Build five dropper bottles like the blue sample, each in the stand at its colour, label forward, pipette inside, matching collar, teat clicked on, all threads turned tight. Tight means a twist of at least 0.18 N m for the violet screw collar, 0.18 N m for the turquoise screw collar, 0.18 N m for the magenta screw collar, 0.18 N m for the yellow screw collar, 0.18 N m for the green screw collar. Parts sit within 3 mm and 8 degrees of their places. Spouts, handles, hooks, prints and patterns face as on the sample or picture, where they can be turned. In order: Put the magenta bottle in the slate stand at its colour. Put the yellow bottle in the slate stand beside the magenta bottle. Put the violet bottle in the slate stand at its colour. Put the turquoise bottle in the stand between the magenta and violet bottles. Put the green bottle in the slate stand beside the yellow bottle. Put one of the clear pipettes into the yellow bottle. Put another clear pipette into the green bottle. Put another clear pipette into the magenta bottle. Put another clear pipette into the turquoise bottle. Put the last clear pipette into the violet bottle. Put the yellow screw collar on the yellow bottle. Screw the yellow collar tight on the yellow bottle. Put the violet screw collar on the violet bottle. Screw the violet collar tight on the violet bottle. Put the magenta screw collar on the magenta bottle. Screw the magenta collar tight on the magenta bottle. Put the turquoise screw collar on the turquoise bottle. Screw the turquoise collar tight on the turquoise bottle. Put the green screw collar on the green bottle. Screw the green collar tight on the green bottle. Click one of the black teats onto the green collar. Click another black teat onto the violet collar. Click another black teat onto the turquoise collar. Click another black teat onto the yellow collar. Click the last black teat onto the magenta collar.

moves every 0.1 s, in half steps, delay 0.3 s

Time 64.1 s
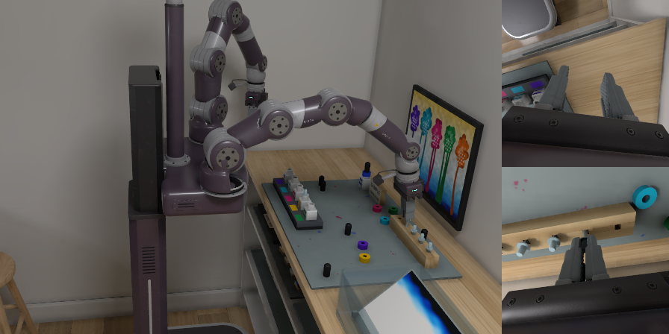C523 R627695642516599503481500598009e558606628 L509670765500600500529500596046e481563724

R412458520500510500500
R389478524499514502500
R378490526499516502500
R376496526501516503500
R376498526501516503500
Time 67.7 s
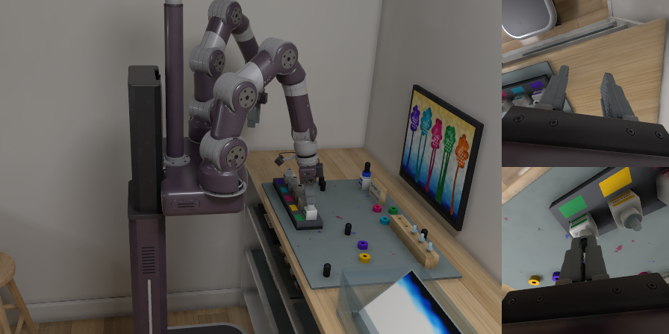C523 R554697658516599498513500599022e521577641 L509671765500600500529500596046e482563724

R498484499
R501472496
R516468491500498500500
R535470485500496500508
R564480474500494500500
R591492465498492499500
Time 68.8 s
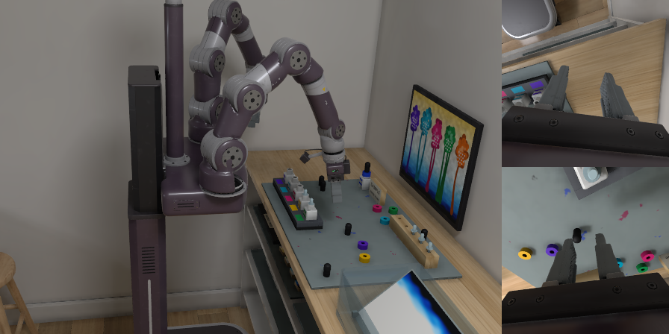C523 R576690650516599499506500600030e528576635 L509670765500600500529500596046e482563724

R609510456499490497500
R609510456499490497500
R609510456499490497500
R601510460501490498500
R591510465501492498500
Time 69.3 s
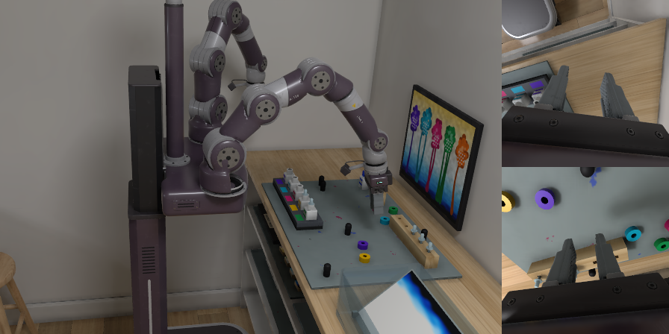C523 R608694638515599501496500600030e548591627 L509670765500600500529500596046e481563724

R567506473499494496500
R542504483
R518500492499498497500
R505498498
hold
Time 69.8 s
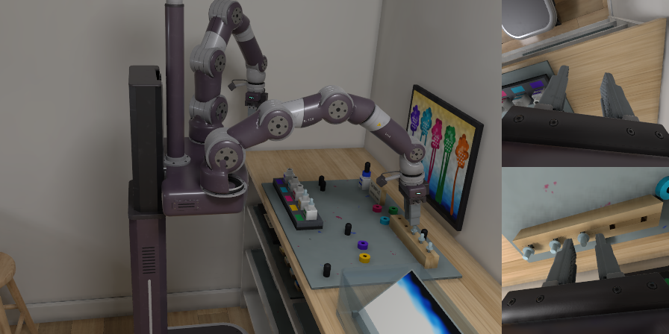C523 R629696630516599502489500599030e559606622 L509670765500600500529500596046e481563724

hold
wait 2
R498510499
R497524501
R497528501
R498522499
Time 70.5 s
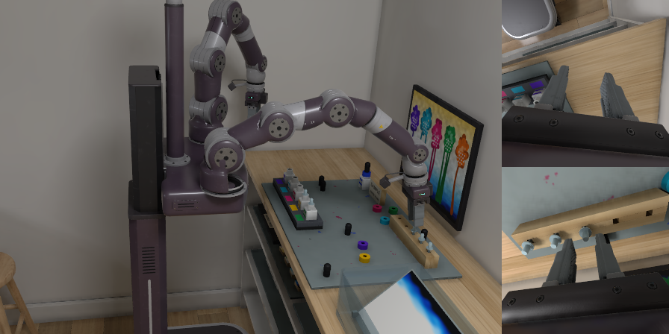C523 R630696630516599502489500599030e559607622 L509670765500600500529500596046e481563724

R498512499
hold
R498498499
R498498499500500500478
hold
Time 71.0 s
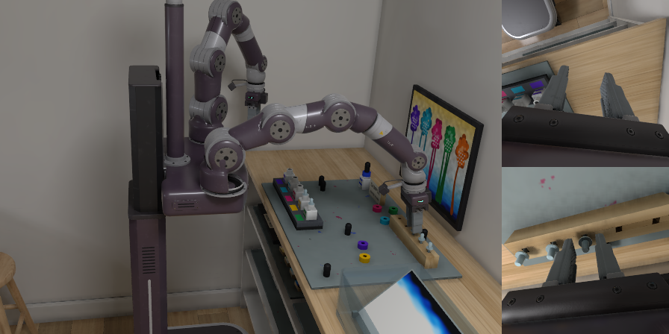C523 R630702630516599502489500599030e561610622 L509670765500600500529500596046e481563724

hold
hold
hold
R499498497501500498497
hold
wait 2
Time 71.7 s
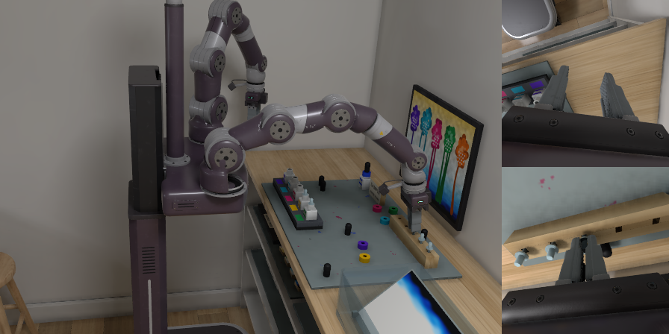C523 R630702630516599502489500599009e561610623 L509670765500600500529500596046e481563724

R498484499
R498464499
R497438501
R492420504
R472422518
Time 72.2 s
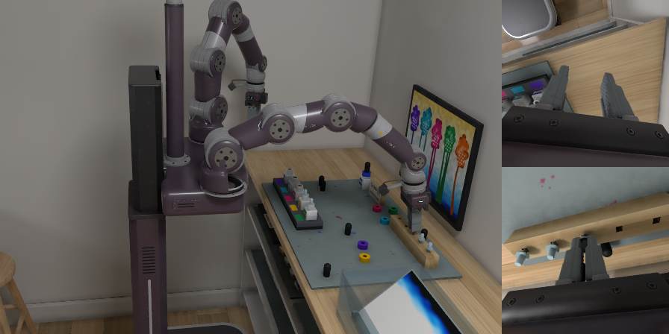C523 R630701630517599502489500599009e560609622 L509670765500600500529500596046e481563724

R452436534
R426460552499498502500
R408480567
R399492574499496502500
R397496574
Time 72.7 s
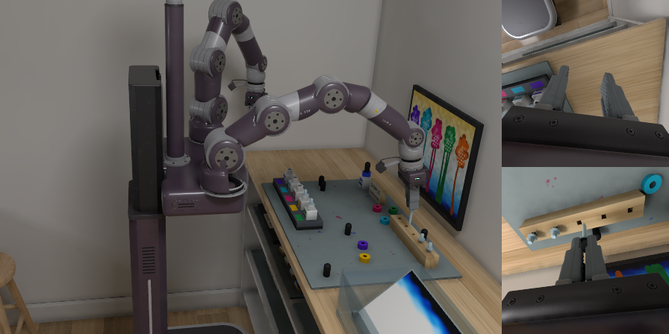C523 R625684634517598502489500599009e553596624 L509670765499600500529500596046e481563724

R397498574501498503500
R397498574501498503500
R399498574501496503500
R399498574
R397500574
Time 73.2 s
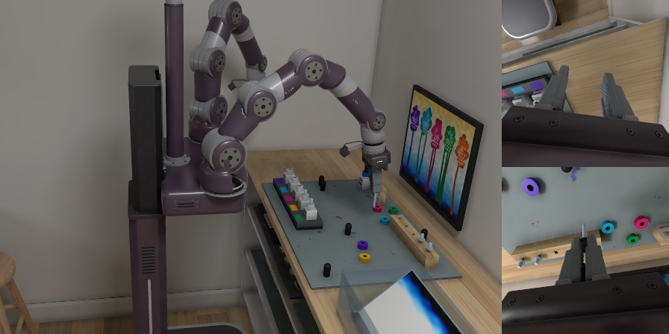C523 R600681653517598502486501599009e538581633 L509670765499600500529500596046e482563724

R397500574502496501500
R397498576
R398498572501496503500
R403500569
R414502563
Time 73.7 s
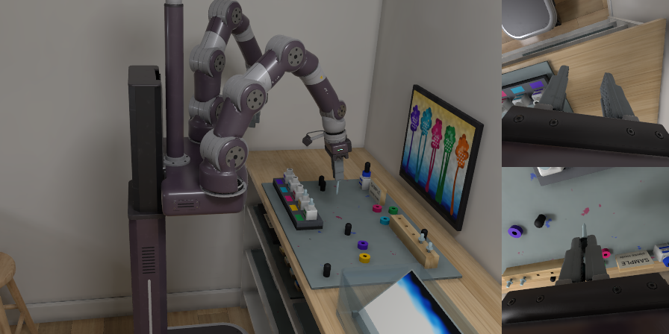C523 R574681673517598502484501599009e524575642 L509671765499600500529500596046e482563724

R434504547501498503500
R458506528
R479504512
R493502502
hold
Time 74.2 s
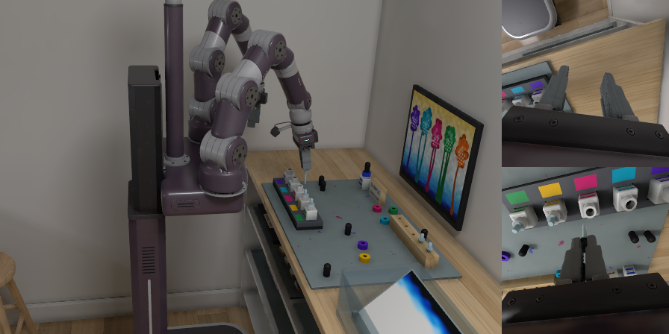C523 R551681690517598502482501598009e513574649 L509671765500600500529500596046e482563724

hold
hold
hold
R499510497
R499524497
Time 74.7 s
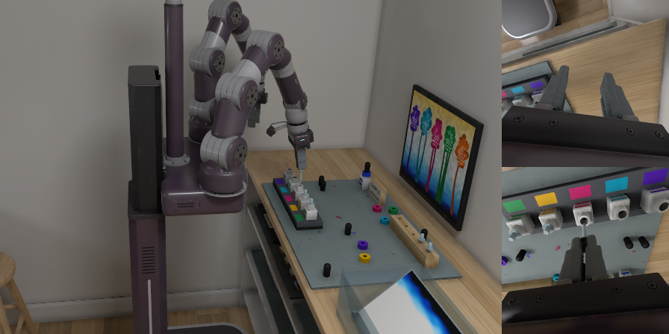C523 R549681691516599503482500598009e512574650 L509670765500600500529500596046e482563724

R499538497
R498544499
R498546499
R499542497
R499532497501500498500
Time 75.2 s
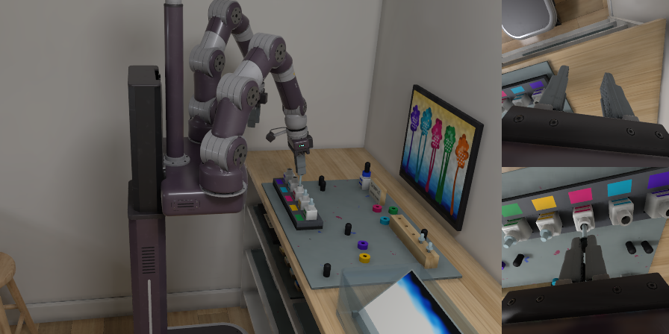C523 R549689691516599502482501598009e514578654 L509670765500600500529500596046e482563724

R499518497
R499508497
hold
hold
hold
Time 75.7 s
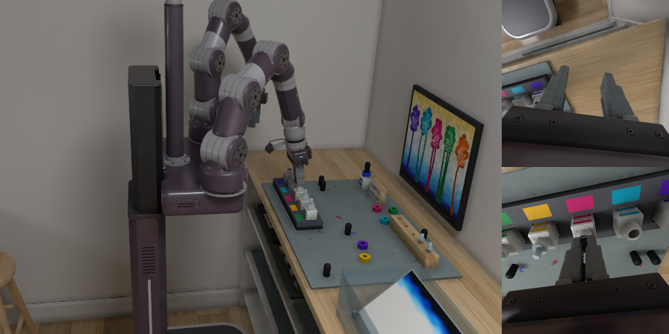C523 R549696691517599503481501598009e516582657 L509670765500600500529500596046e482563724

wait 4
R501500498500500500513
hold
hold
hold
R499490497
R499476497
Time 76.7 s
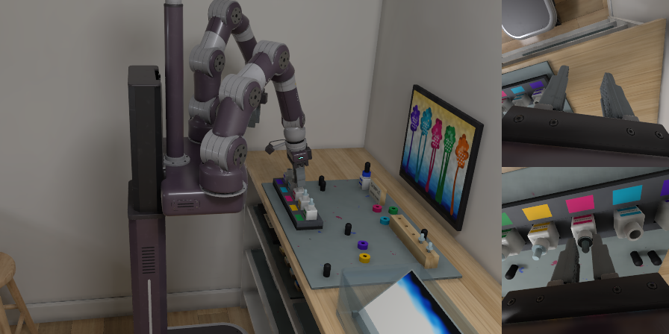C523 R549697691517599503481501598022e517582657 L509671765500600500529500596046e482563724

R507464492
R523462478
R545470457500500500508
R570484436
R584496424
R591504418
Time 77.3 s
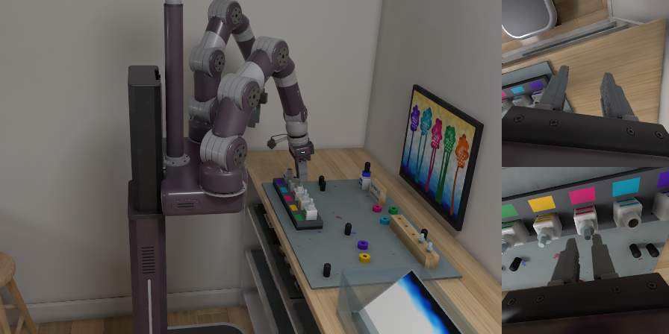C523 R551691689517599503481500598022e516579654 L509671765500600500529500596046e482563724

R592508416
R592508416
R592508416
R592508414
R592510414
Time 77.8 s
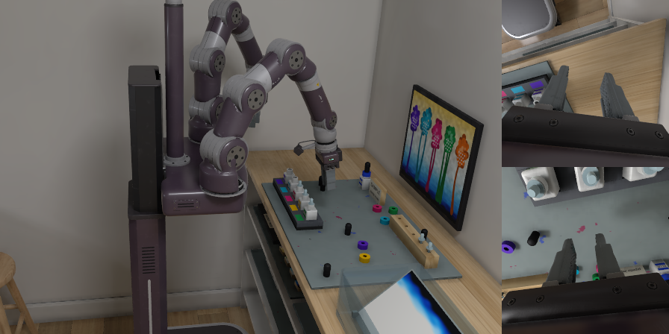C523 R572690671516599503481500598030e527579643 L509670765500600500529500596046e482563724

R592510416
R592508416
R592508416
R590510415
R592508416
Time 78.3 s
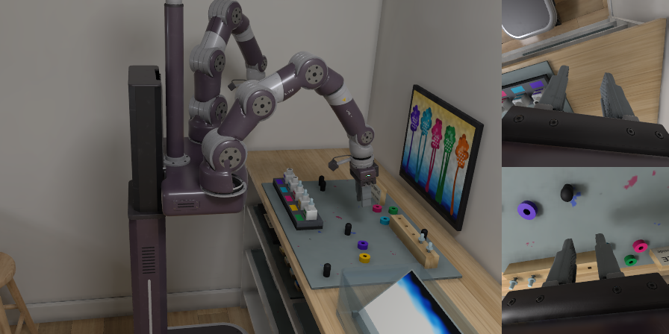C523 R599693647516599504481499598030e544587630 L509670765500600500529500596046e482563724

R590508420
R584508426
R567508437
R545504457499502497500
R526502475
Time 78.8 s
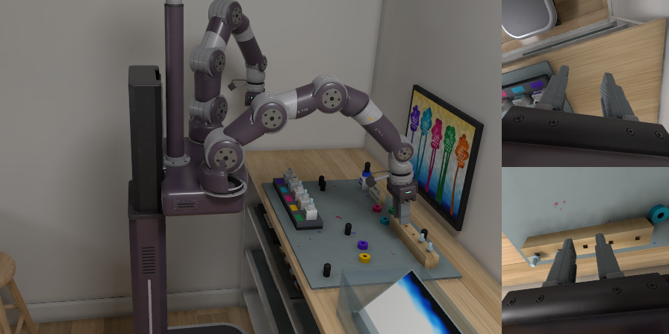C523 R623695626515599504481499598030e557602618 L509670765500600500529500596046e481563724

hold
hold
hold
hold
hold
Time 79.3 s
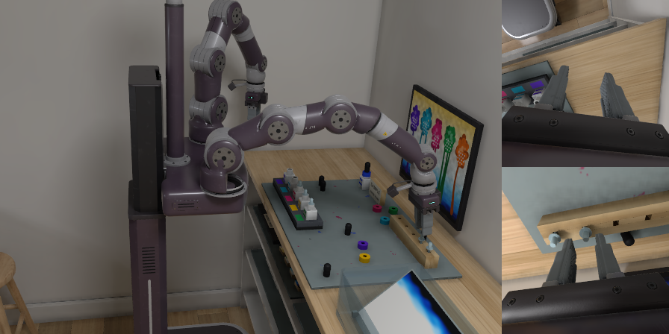C523 R632696618516599503482500598030e560608615 L509670765500600500529500596046e481563724

hold
R497498501
hold
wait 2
R498510499
R497524501
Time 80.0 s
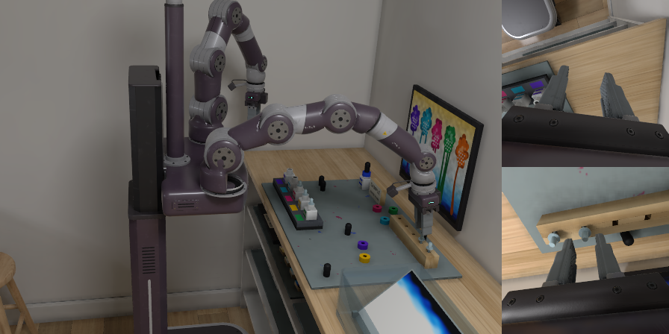C523 R632696618517599503482500598030e560608615 L509670765500600500529500596046e481563724

R497528501
R498522499
R498512499500500500500
R498504499
hold
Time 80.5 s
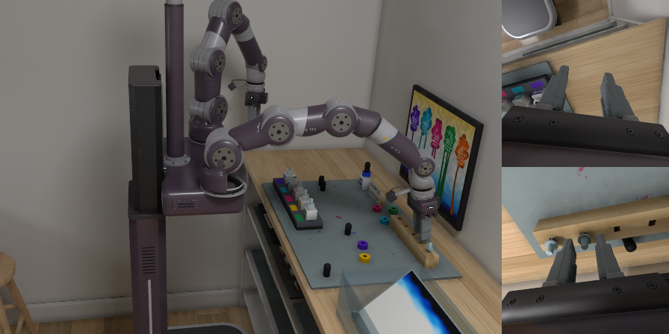C523 R632702618516599503482500598030e561611615 L509670765500600500529500596046e481563724

hold
R498498499500500500478
hold
hold
hold
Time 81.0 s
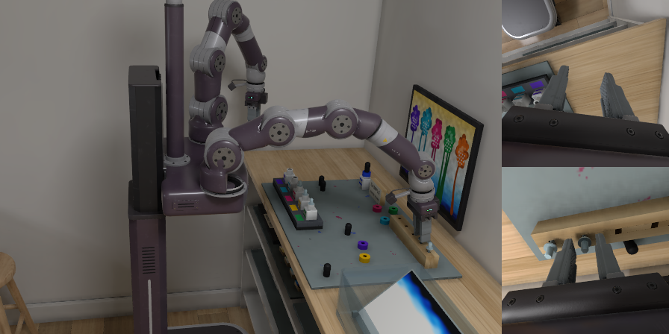C523 R632702618516599503482500598015e562612615 L509670765500600500529500596046e481563724

hold
R498498499500500500497
R498498499500500500505
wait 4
R498482499
R498464499
R498440499
R494422504
R478424520
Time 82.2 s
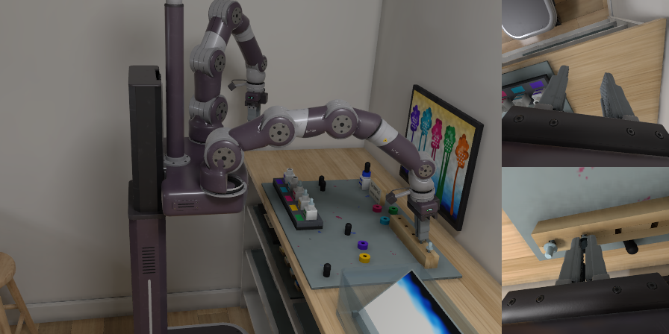C523 R632700618516599503482500598009e561610615 L509670765500600500529500596046e481563724

R461438539
R440458561
R423476579
R414490586500502500500
R411496587
